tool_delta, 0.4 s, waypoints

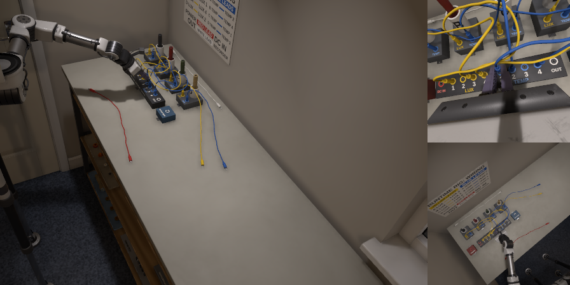R -210 1116 1582, 55 77 33, 50 0 -86, 11. Base. Camera 2047, 7 69 72, 99 -10 0

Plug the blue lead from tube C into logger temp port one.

R496500505500499500490 B500500500
